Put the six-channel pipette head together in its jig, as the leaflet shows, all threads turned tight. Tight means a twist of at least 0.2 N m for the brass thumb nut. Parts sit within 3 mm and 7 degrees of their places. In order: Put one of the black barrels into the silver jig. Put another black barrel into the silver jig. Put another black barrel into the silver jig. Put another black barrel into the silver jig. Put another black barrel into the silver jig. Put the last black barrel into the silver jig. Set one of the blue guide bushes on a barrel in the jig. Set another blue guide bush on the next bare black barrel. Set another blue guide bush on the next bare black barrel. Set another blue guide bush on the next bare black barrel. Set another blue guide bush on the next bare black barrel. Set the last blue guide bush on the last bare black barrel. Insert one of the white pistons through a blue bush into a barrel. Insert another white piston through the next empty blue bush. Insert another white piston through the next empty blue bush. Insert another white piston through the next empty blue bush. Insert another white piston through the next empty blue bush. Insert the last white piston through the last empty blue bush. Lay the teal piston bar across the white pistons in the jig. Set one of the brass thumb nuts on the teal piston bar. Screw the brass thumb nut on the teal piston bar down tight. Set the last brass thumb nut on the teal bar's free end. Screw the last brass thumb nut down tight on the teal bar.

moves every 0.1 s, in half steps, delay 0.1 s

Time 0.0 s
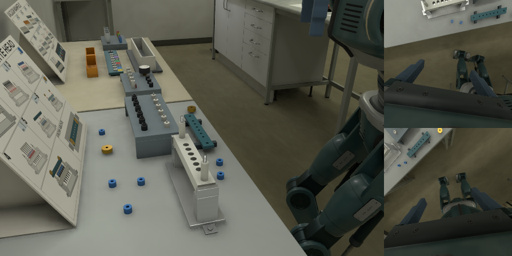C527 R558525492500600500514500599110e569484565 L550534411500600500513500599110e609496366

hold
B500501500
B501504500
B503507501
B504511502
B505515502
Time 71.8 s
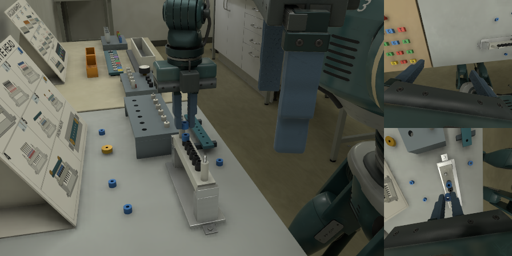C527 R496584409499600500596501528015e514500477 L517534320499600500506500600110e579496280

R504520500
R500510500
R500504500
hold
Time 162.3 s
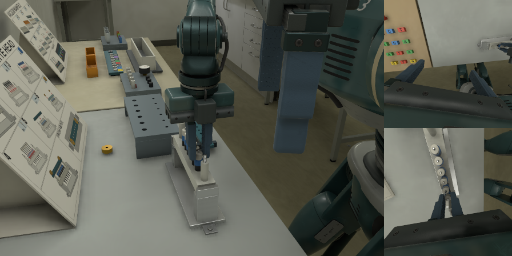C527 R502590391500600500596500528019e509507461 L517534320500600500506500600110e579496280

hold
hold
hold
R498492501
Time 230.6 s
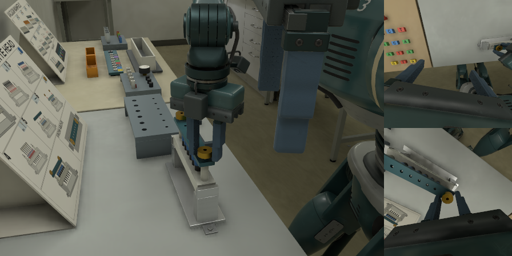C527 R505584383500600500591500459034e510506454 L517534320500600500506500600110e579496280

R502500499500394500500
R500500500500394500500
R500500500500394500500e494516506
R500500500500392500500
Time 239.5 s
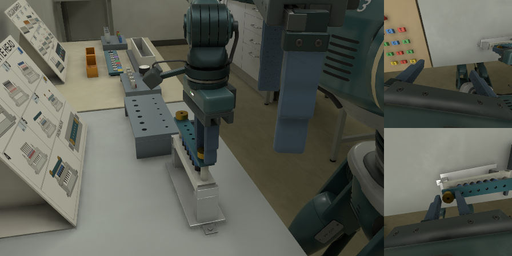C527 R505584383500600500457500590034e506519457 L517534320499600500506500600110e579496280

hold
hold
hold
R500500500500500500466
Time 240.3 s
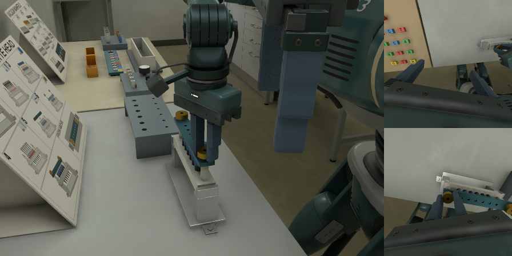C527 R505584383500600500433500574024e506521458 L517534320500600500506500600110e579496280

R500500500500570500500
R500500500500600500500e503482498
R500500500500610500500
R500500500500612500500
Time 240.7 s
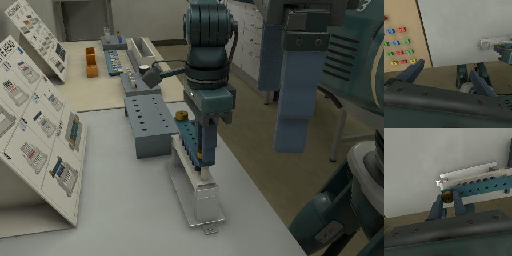C527 R505584383500600500481500598024e506519457 L517534320500600500506500600110e579496280

R500500500500612500500
R500500500500612500500
R500500500500614500500e507476496
R500500500500614500500
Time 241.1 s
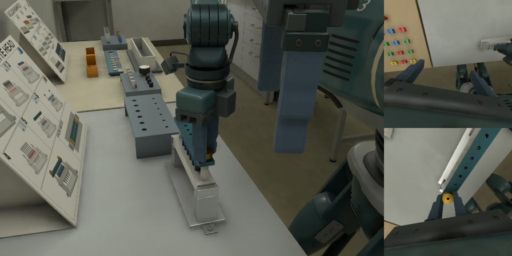C527 R505584383500600500560500580024e507516457 L517534320500600500506500600110e579496280

R500500500502612499500
R500500500502614499500
R500500500500612500500
R500500500500612500500
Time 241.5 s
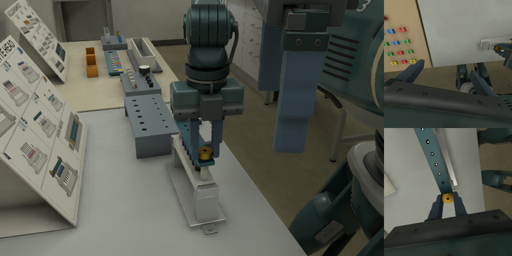C527 R505584383500600500600500510024e508511456 L517534320500600500506500600110e579496280

R500500500500614500500e511472491
R500500500500612500500
R502500499500612500500
R502498499500612500500
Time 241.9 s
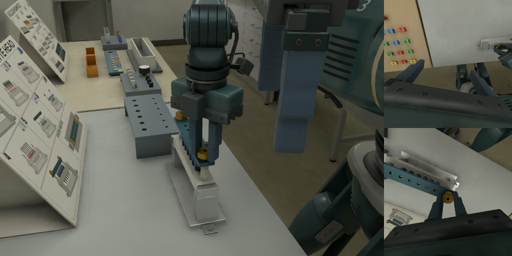C527 R505584383500600500574500433024e510506454 L517534320500600500506500600110e579496280

R502498499500612500500
R502498499500614500500
R502498499500614500500e520466483
R502498499500612500500
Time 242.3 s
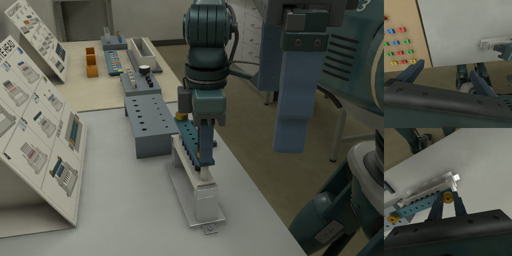C527 R505585383500600500499500400024e513500452 L517534320500600500506500600110e579496280

R502498499500612500500
R501498497500612500500
R502498496500612500500
R502498496500612500500
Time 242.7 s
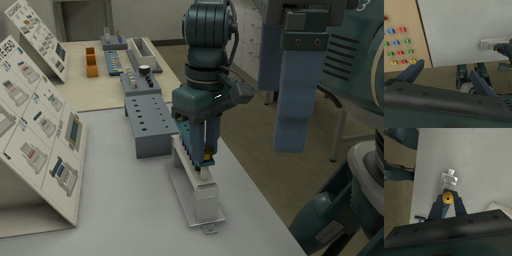C527 R505585383500600500426500433024e518493447 L517534320500600500506500600110e579496280

R502498496500612500500
R502498496498588501500
R500498496498544501500
hold
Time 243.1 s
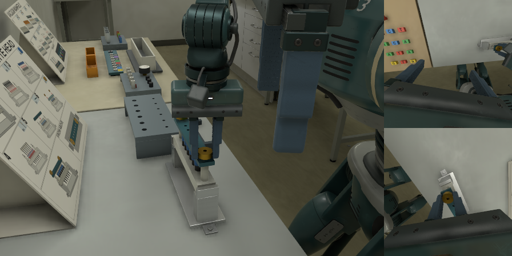C527 R505585383500600500400500497024e523487442 L517534320500600500506500600110e579496280

hold
hold
R500498496500498500510
hold
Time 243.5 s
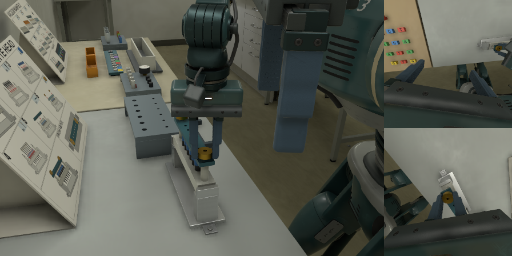C527 R505585383500600500400500499025e524487442 L517534320500600500506500600110e579496280

hold
hold
R501500502500474500500
R501500502500430500500
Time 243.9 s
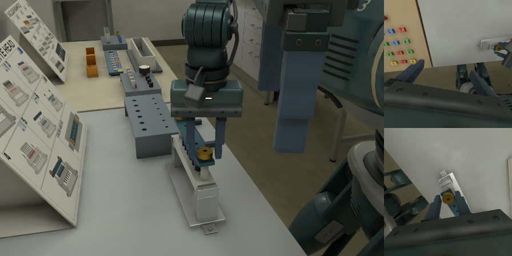C527 R505585383500600500400500496034e523487442 L517534320500600500506500600110e579496280

R501500502500400500500
R500500500500390500500
R500500500500388500500
R498500501500388500500
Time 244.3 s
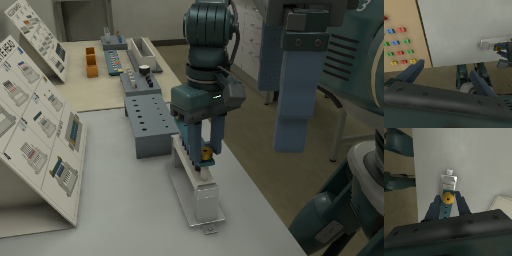C527 R505584383500600500428500430034e519492446 L517534320500600500506500600110e579496280

R498502501500388500500
R500502500500388500500
R500500500500388500500
R500500500500388500500
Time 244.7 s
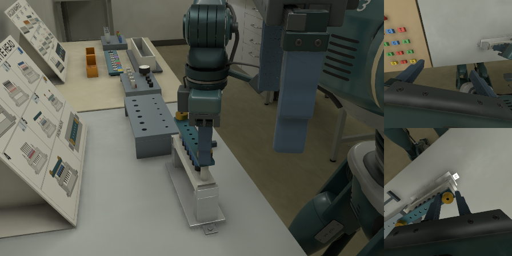C527 R505585383500600500504500400034e514499451 L517534320500600500506500600110e579496280

R500500500500388500500
R500500500500388500500e489522509
R500500500500388500500
R501500502500386500500
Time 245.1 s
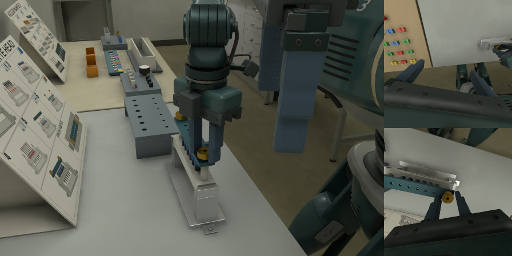C527 R505584383500600500576500435034e511505454 L517534320500600500506500600110e579496280

R500500500500388500500
R500502500500388500500
R500502500500388500500
R500500500500388500500e494518506
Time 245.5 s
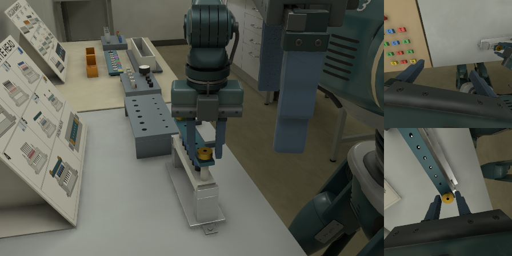C527 R505585383500600500599500513034e508511455 L517534320500600500506500600110e579496280

R500500500500388500500
R500500500500388500500
R500500500500388500500
R500500500500386500500
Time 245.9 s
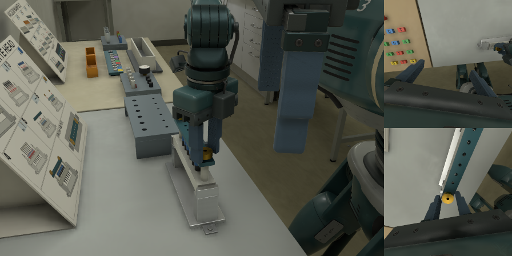C527 R505584383499600500557500582034e507515457 L517534320500600500506500600110e579496280

R500500500502386499500e497512499
R500500500502388499500
R502500499500388500500
R500502500500388500500
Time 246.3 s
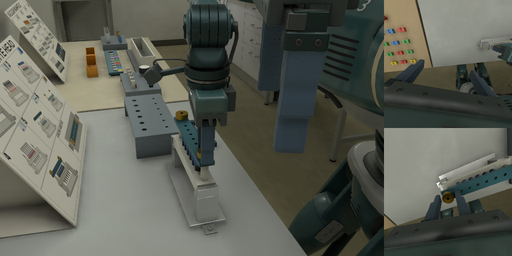C527 R505584383500600500478500597034e506518457 L517534320500600500506500600110e579496280

R500500500500412500500
R500500500500458500500
hold
hold
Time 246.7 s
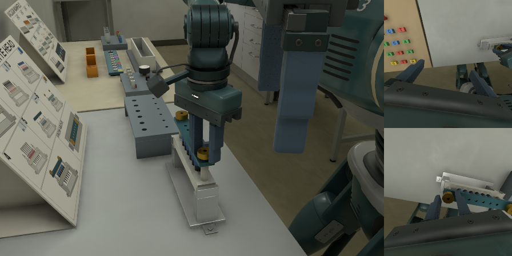C527 R505584382500600500433500574034e506521457 L517534320500600500506500600110e579496280

R500500500500500500466
hold
hold
hold
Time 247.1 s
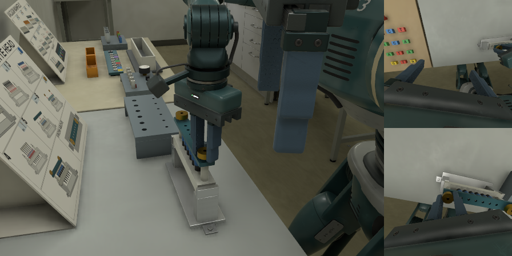C527 R505584383500600500433500574025e506521457 L517534320500600500506500600110e579496280

R500500500500508500500
R500500500500546500500
R500500500500588500500e503484498
R500500500500608500500
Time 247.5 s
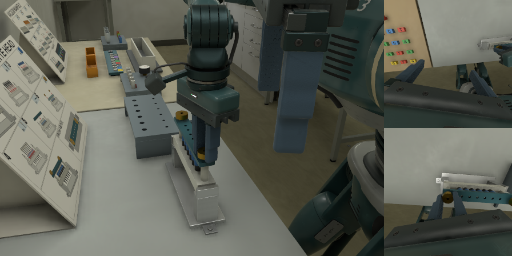C527 R505584383500600500451500587024e506521457 L517534320500600500506500600110e579496280

R500500500500612500500
R500500500500610500500
R500500500500612500500
R500500500500612500500
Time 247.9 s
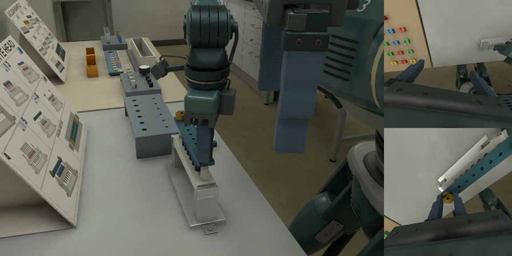C527 R505585383500600500531500595024e506517457 L517534320500600500506500600110e579496280

R500500500500612500500e507474496
R500500500500612500500
R500500500500612500500
R500500500500612500500
